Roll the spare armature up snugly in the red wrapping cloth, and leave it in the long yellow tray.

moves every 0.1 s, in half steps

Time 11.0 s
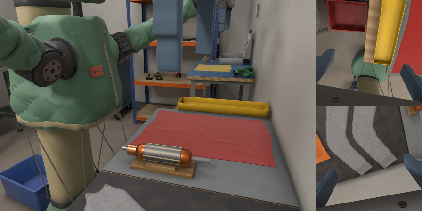C520 R511510311500600500541500591110e386457333 L566510481500600500459500409110e561474606

R498496504 L500498504
B495500500
B483500500
B471500500
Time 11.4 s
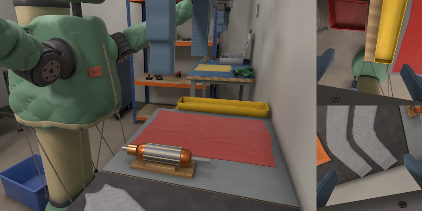C520 R508511313499600500541500591110e383457334 L563511483499600501459500409110e558474607

B468500499
L491492505 B477500499
hold
R517510494
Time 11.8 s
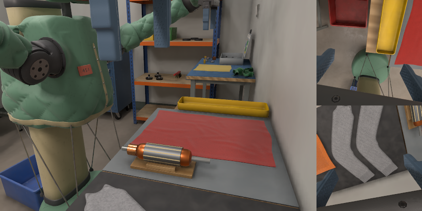C520 R498509317501600500541500591110e374457338 L553508487501600500459500409110e550475611

hold
hold
hold
hold
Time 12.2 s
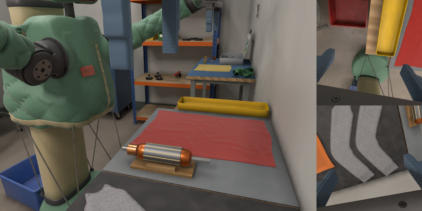C520 R500510316500600500541500591110e374457338 L555510486500600500459500409110e550474611

hold
hold
hold
hold
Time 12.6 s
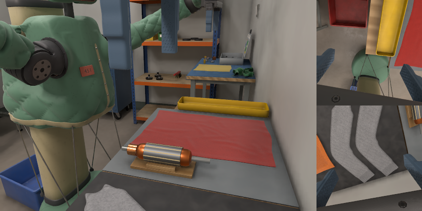C520 R500511316500600500541500591110e375457338 L555510486500600500459500409110e550475610

R495510526500498500470 L480514496500514500460
R492526549 L461530487500528500460
R491544571500496500500 L452542482500536500460
R490554581500494500500 L452544480500538500460
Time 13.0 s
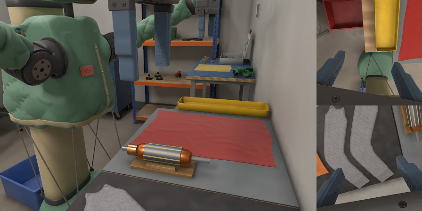C520 R499516324500600500540500592087e373458337 L549515483500600501445501417078e552477608

R491560590500494500500 L452548480498538500460e520518470
R491558590500494500500 L452546478498538500460e520518470
R491558592500494500500 L450544480500540500464e520518466
R489560591500494500500 L450546480500540502500e521522460
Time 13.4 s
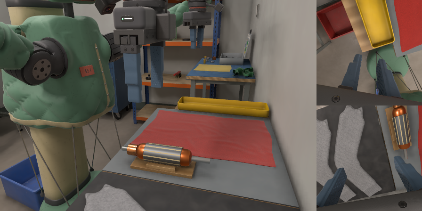C520 R497531344500600499535501594080e371459337 L538527478500600500421501438026e556480603

R489560591500494500500 L450546478500538500500e521518460
R489560591 L450548478500538500500
R491560592502494498500 L450546480500540500500
R491558588502494498500 L450546480498540502500
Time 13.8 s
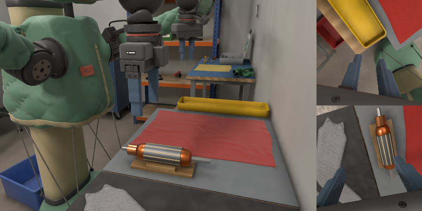C520 R495544363500600500532500595080e374458337 L528537473500600501407501462026e559483595

R492550578500494500500 L450546478498540502500
R493536560 L452544480500538500500
R496520536 L450546480500538500500e519520448
R496504514 L450546480500538500500
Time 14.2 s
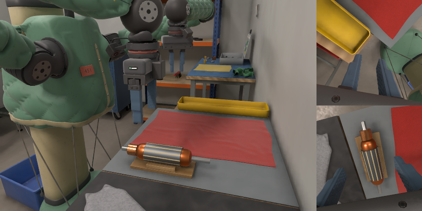C520 R494551372500600499530501595080e379456338 L519546469500600500401500486026e563487586

L450546478500538500500
L450544478498538500500
L452544480498538500500
L452544482500538500500
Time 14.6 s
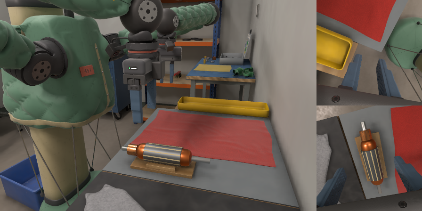C520 R494551373500600500530500595080e379456338 L508557463501600500401501517026e567492575

L458540483500534502500e510524449
L468530486500526502500e507520459
L481514494498514500500
R500496504
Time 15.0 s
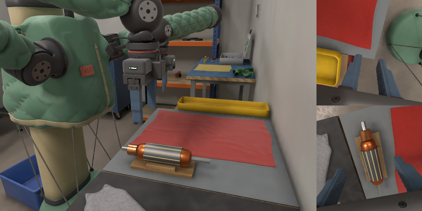C520 R494551372500600500530500595080e379456338 L503562460500600500405500532026e568495567

hold
L500498504500500500500
hold
hold
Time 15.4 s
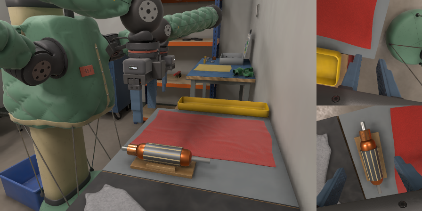C520 R494551373500600500530500595080e379456338 L503562460500600500405500532026e568495567

R498496502
R498494504 L498496504
hold
hold
hold
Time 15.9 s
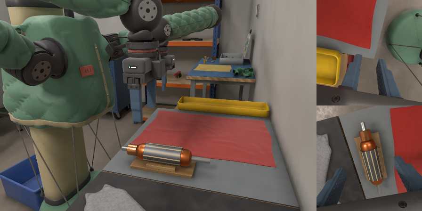C520 R494550373500600500530500595080e379456338 L502562460500600500405500532026e568495567

R514522498500500500492
R531548492
R540570489
R538574489
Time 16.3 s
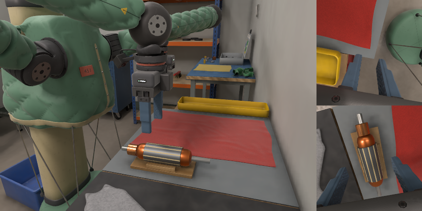C520 R498557372500600500530500595072e387457337 L502562460500600500405500532026e568495567

R525572493
R512562498
R504554500
R500548502
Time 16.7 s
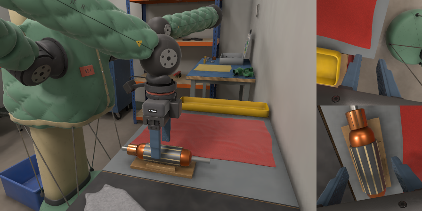C520 R503574370500600500530500595072e396460335 L502562460500600500405500532026e568495567

R498528504
hold
R500496502
R500496502500500500460
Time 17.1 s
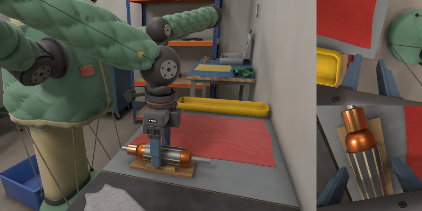C520 R503577370500600500530500595072e398461335 L502562460500600500405500532026e568495567

R500496502500500500460
R500496502500500500460
hold
hold
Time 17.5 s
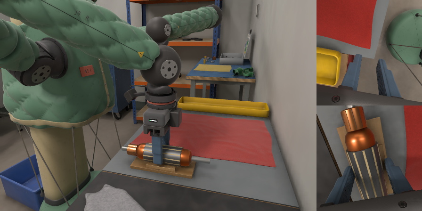C520 R503577370500600500530500595051e398461335 L502562460500600500405500532026e568495567

R498498502500500500460
R498498504500500500490
R498498502500500500490
R498498502500500500490
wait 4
R499476506500498500500
R501456510500494500500
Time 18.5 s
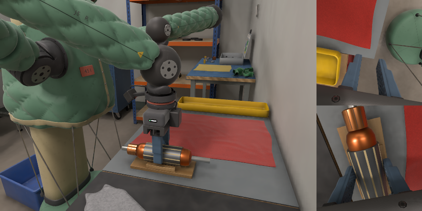C520 R503577370500600500530500596046e397461335 L502562460500600500405500532026e568495567

R507446521498482498500
R510446530498468498500
R514454536500462500500
R515464538500460500500
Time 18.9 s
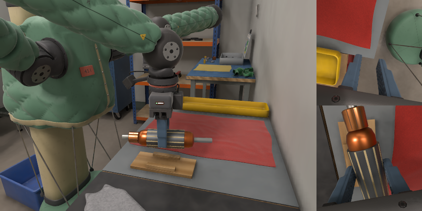C520 R505568375500600500510500599046e397459336 L502562460500600500405500532026e568495567

R517472542500460500500
R519474545500460500500
R518478547500462500500
R516484546500462500500
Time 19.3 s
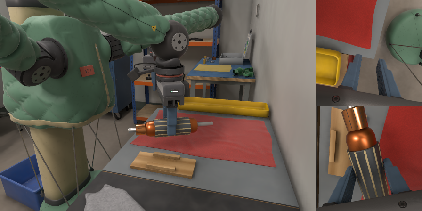C520 R509565383500600500482500598046e403458338 L502562460500600500405500532026e568495567

R516488546500460500500
R516490546500460500500
R520492549500460498500
R520494551500462498500
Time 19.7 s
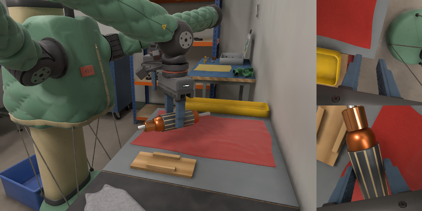C520 R512565391500600500458500591046e411457339 L502562460500600500405500532026e568495567

R520496551500462500500
R520496551498462500500
R520496551500460500500
R518496551500460500500
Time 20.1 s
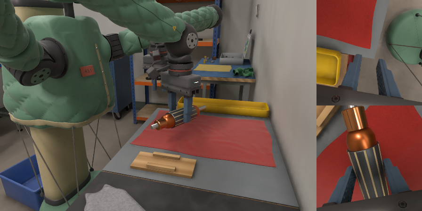C520 R517567403500600500432500573046e421457342 L502562460500600500405500532026e568495566

R516498546500460500500e554518507
R515500542500462498500
R515508540500464498500
R515516540500466500500
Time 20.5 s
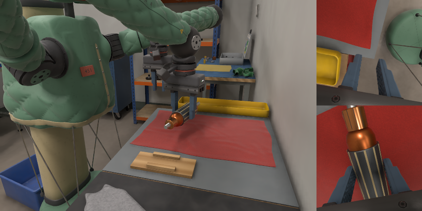C520 R521569411500600500414500552046e429459343 L502562460500600500405500532026e568494566

R513524538500466500500
R510524530500470500500
R504514517500480500500
hold
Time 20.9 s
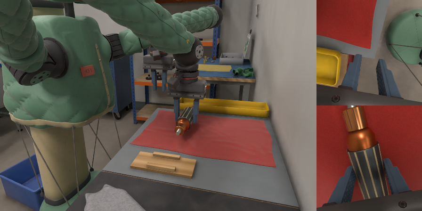C520 R523575417500600500406500533046e437462345 L503562460500600500405500532026e568494566

hold
hold
hold
hold
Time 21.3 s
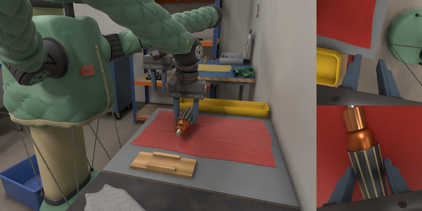C520 R523576417500600500405500532046e437462345 L502562460500600500405500532026e568494566

R500498502
R500506500
R500510500
R500516500500500500514
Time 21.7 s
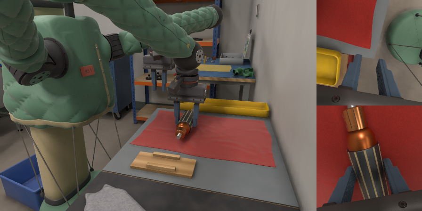C520 R524579417500600500405500532046e439463345 L502562460500600500405500532026e568494566

R500508500
hold
hold
hold
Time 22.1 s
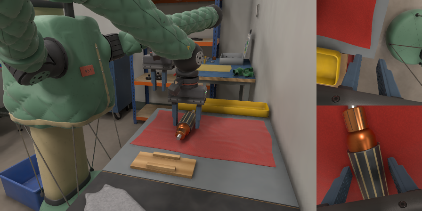C520 R524580417500600500405500532060e439463345 L502562460500600500405500532026e568494566

hold
R498498502
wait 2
R500468502
R496440501500500500466
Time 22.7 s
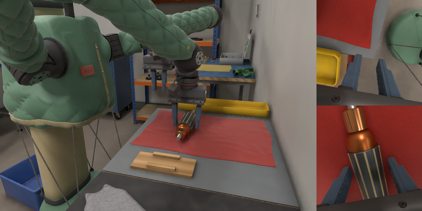C520 R524578417500600500405500532060e438463345 L502562460500600500405500532026e568495566

R477428493
R452440482498500498500
R427464469e420508464
R408486458
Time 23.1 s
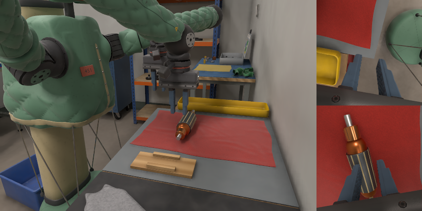C520 R517567414501600499405501532026e424460341 L502562461500600500405500532026e568494566

R401502455500500498500
R399502455 L500502500
R397502457498500498500 L500522502
R403506458 L500546502498500498500
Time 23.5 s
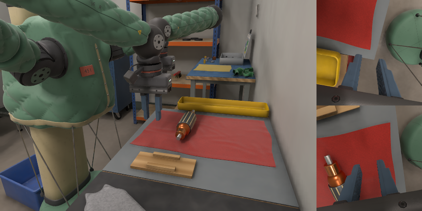C520 R495568403503600500405503532026e400466332 L502564460500600500405500532026e568496566

R424526466498500500500e423556468 L500562502499500496500
R450548478e463552473 L502566500
R475560491e504536484 L502562498498500498500
R492558499e527522491 L502556500498500498500
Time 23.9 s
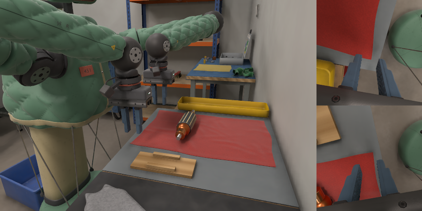C520 R483576398504600499405504532026e388476327 L503577460502600499405502532026e570503564

R498546504 L500540502
R498526504 L498522502
R498510502 L496510501
hold
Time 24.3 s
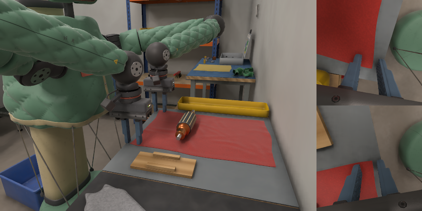C520 R483583398503600499405503532026e391478326 L503583460503600499405503532026e571506562

R500500502
L498500502500500500500
hold
R498500502
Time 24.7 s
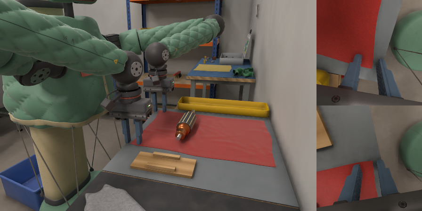C520 R483583398503600499405504532026e391478326 L503583460504600499405504532026e571506562

R500502502500500500491 L500502502500500502491
R502502500 L502502500
R506502499500500500483 L506500499500500500483
R508502499 L506502499
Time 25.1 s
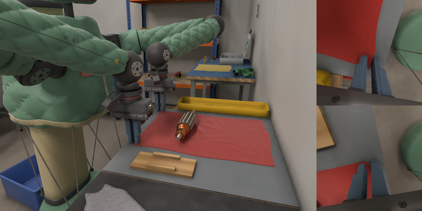C520 R484583398504600499405504532009e392478326 L504583459504600499405504532009e571506562

R508502499500500500495 L508502499500500500495
R510502497 L510502499
R510504497 L510502499
L508502499
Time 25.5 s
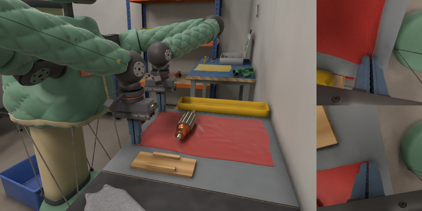C520 R485583397504600499405504532002e393477326 L505583459503600499405504532002e571507563

L506502501
hold
hold
hold
R515476494500500504500 L517476496501500504500
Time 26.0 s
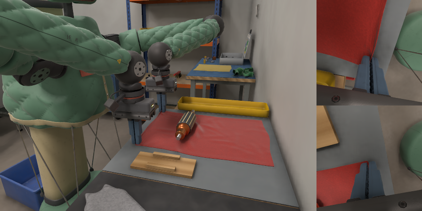C520 R485583397503600499405504532002e394477326 L505583459503600499405503532002e571507563

R530448488501500506500 L532448490501500506500e496478520
R547430482 L548428486
R555428481500500502500 L557428483
R569436476e541478513 L573438477500500500500
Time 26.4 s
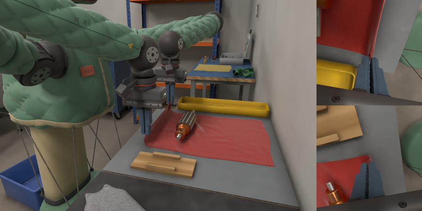C520 R494572394500600500405500532002e395472329 L514572455500600499405500532002e570502567

R582452472 L584454472
R590476471 L592478471
R586496473 L590498473e502512496
R578512475 L582514476e503516490
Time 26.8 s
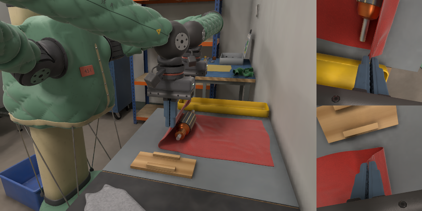C520 R512566388500600500405499532002e407468332 L532566449499600500405499532002e570502569

R567522478 L567524478
R551536482 L550536484
R536544488 L535544490
R515548496 L517548496
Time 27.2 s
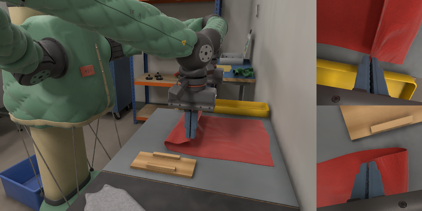C520 R523573384500600500405500532002e417470333 L544573445500600500405500532002e571506568

R500544502 L498546502
R483530506 L483532508
R477518509 L474520511e502512496
R470512510 L472512513e501506494
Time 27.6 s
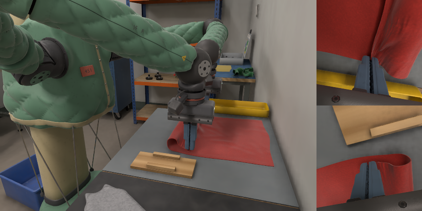C520 R522580384500600500405500532002e419472333 L543581446500600500405500532002e571510568

R472508511500500500511 L474508511500500500511
R483502508 L485502508
R493498505 L493498505
R500494502 L500494504
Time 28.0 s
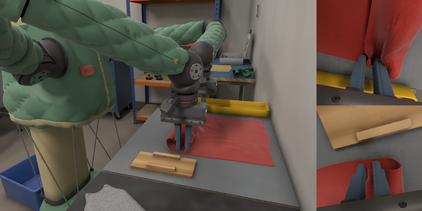C520 R518582385500600500405500532013e417472332 L539582447500600500405500532013e571510568

R500486502 L500488502
R498466502e500502500 L498466502
R498446502 L496444501500500500507
R496432500 L494432497
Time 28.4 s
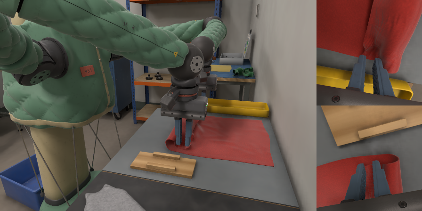C520 R518577385500600500405500532013e414471332 L539576447500600500405500532019e571507568

R491426495 L487430488e494468481
R475434475 L468452466e496474451
R458444452 L445476441e498486419
R444454434 L433494427e498498403
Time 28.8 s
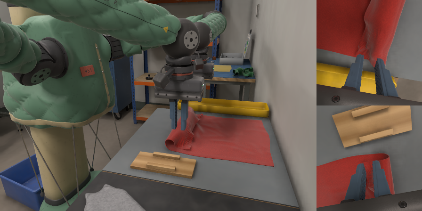C520 R513564380500600500405500532013e403470331 L533567440500600500405500532020e570501560

R440458430 L431498425e494498401
R442460434 L434498429
R447462443 L438498436
R457466454 L450498449
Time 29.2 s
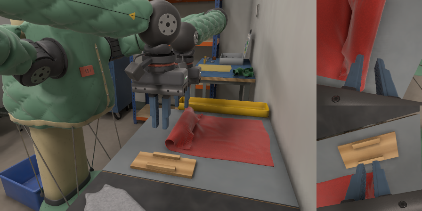C520 R502556366501600501405500532013e384476327 L519567425500600500405500532020e568500541

R470478468 L466498465
R484486484 L482498482
hold
hold
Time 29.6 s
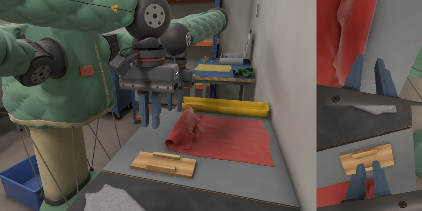C520 R498553361500600500405500532013e378478326 L514567420500600500405500532020e567500534

hold
hold
hold
L498496502
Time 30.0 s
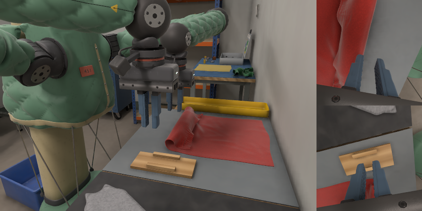C520 R497553361500600500405500532013e378478326 L514567420500600500405500532020e567500534

hold
hold
hold
L498518504e501510492
L500534502
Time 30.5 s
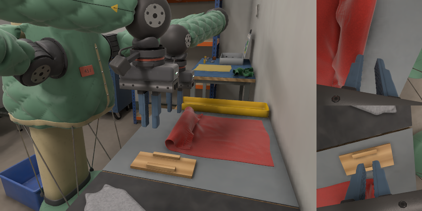C520 R498553361500600500405500532013e378478326 L514569420500600500405500532020e567500534

L519528496
L542510487
L567498480
L584502474e502518496
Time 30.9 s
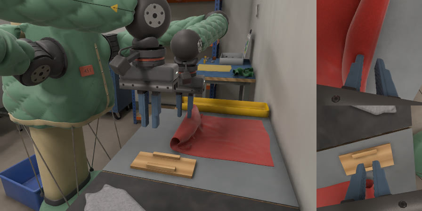C520 R498553361500600500405500532013e378478326 L524571416500600500405500532020e568503534

L592502471e501516492
L597502470e501520488
L592504471500500498497e502522486
L584510474e500522482
